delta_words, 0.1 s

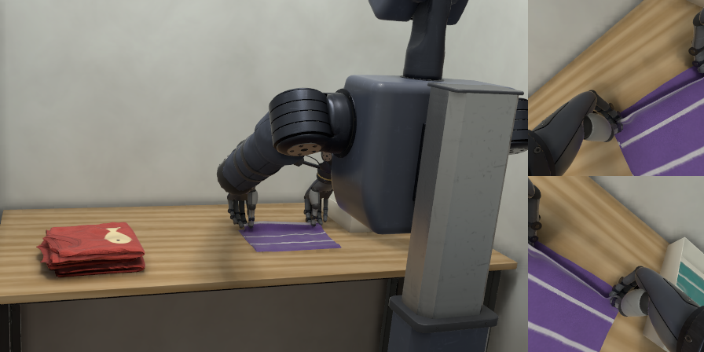R 190 583 1795, 4 93 -35, -29 35 89, 0, tips 14 47 123, 21 57 126, 4 60 125, -12 52 121, -28 56 110. L 4 582 1737, 17 94 -31, 28 -35 -89, 0, tips 15 -43 124, 22 -54 126, 4 -55 125, -12 -48 121, -28 -50 110. Base. Camera 610, 2 24 97, 100 -7 0

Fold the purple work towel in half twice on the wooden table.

R down 6 away 3 tipaway 0 open 1t502509496i500493498m500499500l500500500 L down 7 away 3 tipaway 0t501489496i499509497m500503499r500499500l500500500 B500500500
